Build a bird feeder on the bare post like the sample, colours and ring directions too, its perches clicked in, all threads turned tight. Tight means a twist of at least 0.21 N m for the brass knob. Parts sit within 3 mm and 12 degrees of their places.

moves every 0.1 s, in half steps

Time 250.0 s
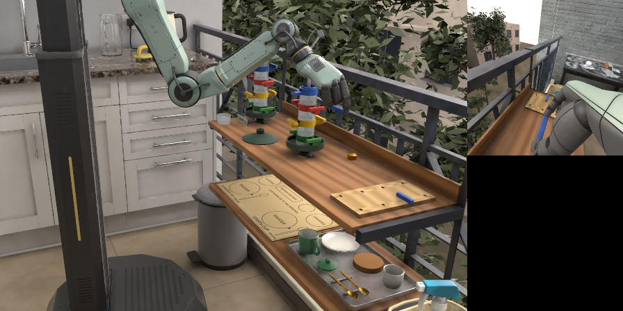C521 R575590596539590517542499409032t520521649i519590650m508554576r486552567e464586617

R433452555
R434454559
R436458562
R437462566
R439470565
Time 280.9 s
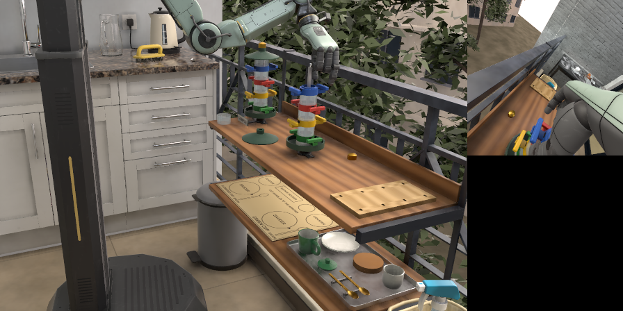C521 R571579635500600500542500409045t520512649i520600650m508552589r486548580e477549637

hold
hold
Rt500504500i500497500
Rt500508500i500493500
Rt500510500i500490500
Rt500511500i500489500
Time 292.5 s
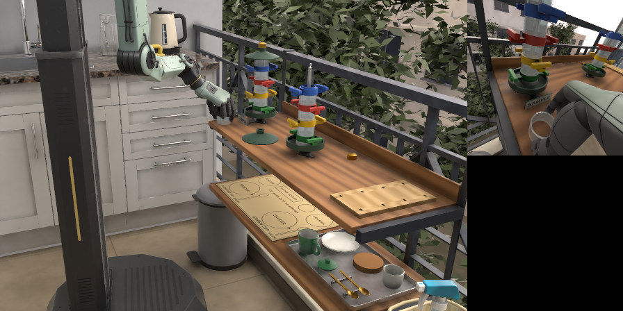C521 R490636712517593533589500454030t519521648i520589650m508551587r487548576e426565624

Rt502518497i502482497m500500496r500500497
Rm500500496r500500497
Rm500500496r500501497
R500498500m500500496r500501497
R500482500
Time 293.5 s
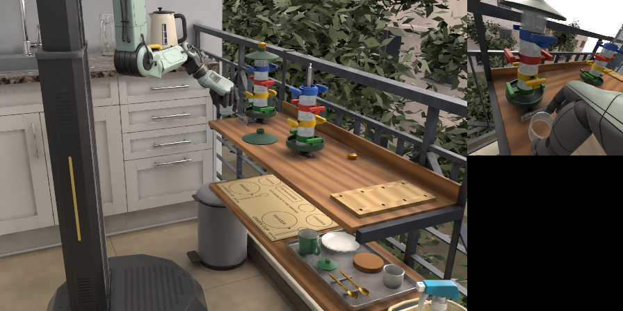C521 R495623709516593534590500457030t520521648i520589650m508553577r487550568e424565619

R555436455500488498500
R560436449500486500500
R563436446500486500500
R563438446500484498500
R561438444500484498500
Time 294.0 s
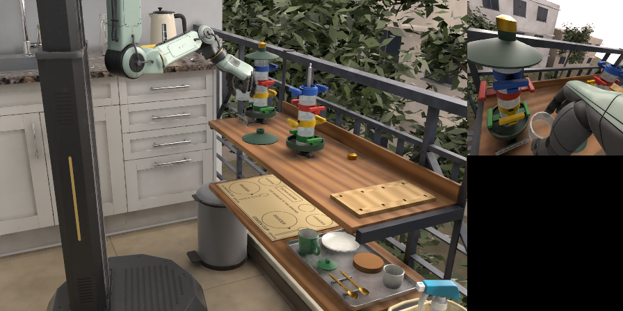C521 R511606695511593536595501470031t520521648i520589650m508554576r487552568e419565614

R560438441498484498500
R558438441498484498500
R556440438500484498500
R555440436500484500500
R553440434498482500500
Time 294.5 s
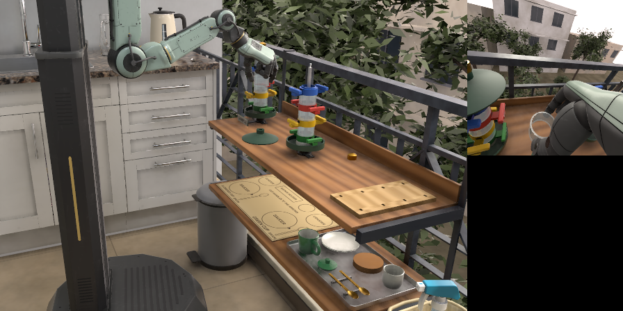C521 R526589678505592538599501486031t520521648i520589650m508554576r487552568e421565619

R551440433498482498500
R550442431498482500500
R548442429498482500500
R548444429500482500500
R548446429500482500500
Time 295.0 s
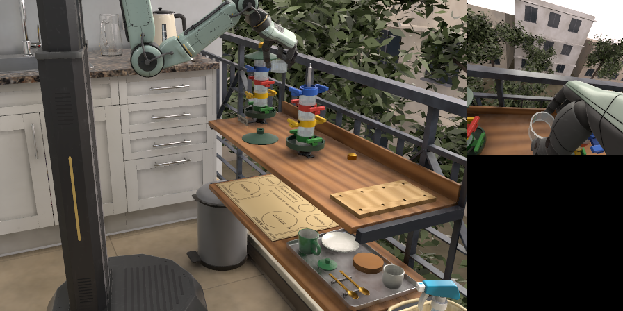C521 R540572659499592538600500504031t520521648i520589650m508554576r487552568e437564622

R549448427498480500500
R549448425498480500500
R549452425500482500500
R548458429500484500500
R543466434498484502500
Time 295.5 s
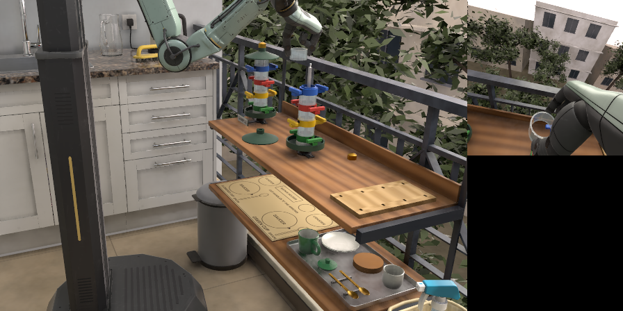C521 R553559638492592537598499522031t520521648i520589650m508554576r487552568e460558615

R536478446498488502500
R529490459500490500500
R518508475
R509524488498498500500
R503544497
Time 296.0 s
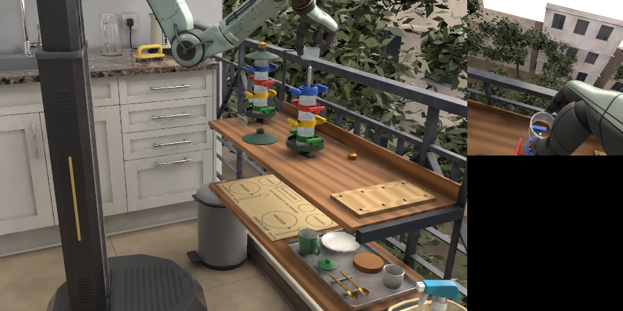C521 R560558628489593536595500530031t520521648i520589650m508554576r487552568e469554610

R500558500
R500566502
R500566500
R500552500
R498536500
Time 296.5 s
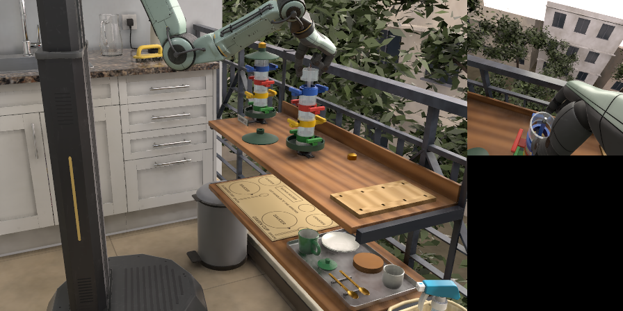C521 R560575628488593535595500530031t520521648i520589650m508554576r487552568e462557612

R498518500500500498500
hold
hold
hold
R502502502
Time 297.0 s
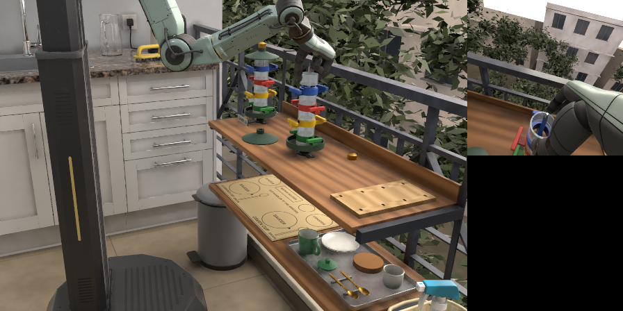C521 R560577628489593536595500530031t520521648i520589650m508554576r487552568e461558612

R502506502
R500508500
R500510500
R500510500
R500508500
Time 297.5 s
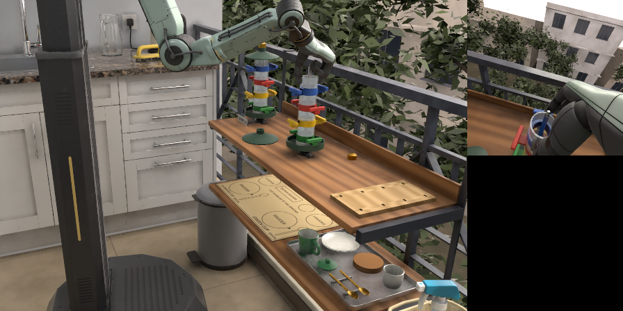C521 R560580628489593536595500530031t520521648i520589650m508554576r487552568e460558612

R500504500
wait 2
Rt501514498i502486498
Rt500505500i500495500
Rt500499500i500501500
hold
Rt500499500i500501500
hold
Rt500497500i500503500
Rt500494500i500507500m500499504r500498503
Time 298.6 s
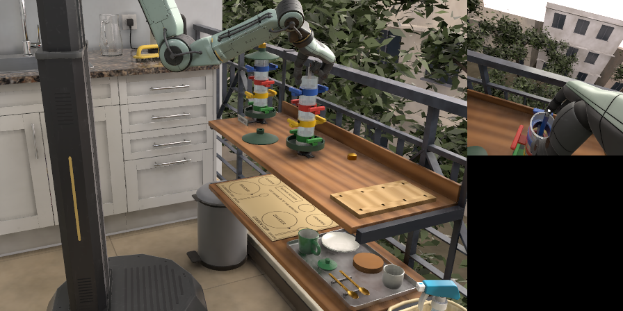C521 R560580628489593536595500530035t520518649i519591650m508554576r487552568e460558612

Rt500495500m500499508r500497507
Rt500498500i500504500m500498509r500497508
Rm500500507r500499507
Rm500500505r500499505
Rr500500503
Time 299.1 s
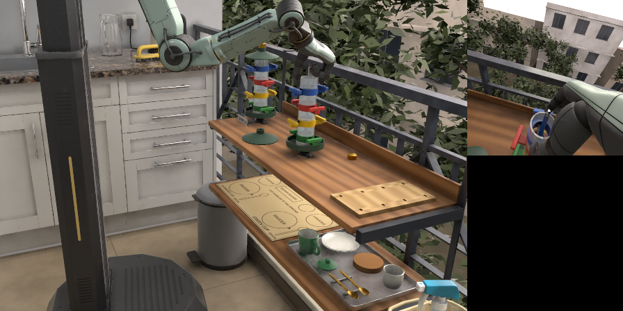C521 R560580628489593536595500530042t520514649i519598650m508552587r487549578e460558612

Rm500500502r500500502
hold
hold
R503482497498496500500t500499500i500502500
R503464497494494499500
R500456508490492498500
